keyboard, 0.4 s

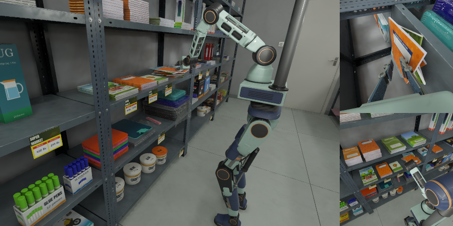R 75 232 1630, -33 33 89, 10 95 -31, 24. Base. Camera 1263, 2 38 93, 100 -5 0

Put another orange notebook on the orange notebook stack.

> d25 s59 i7 e13 j1
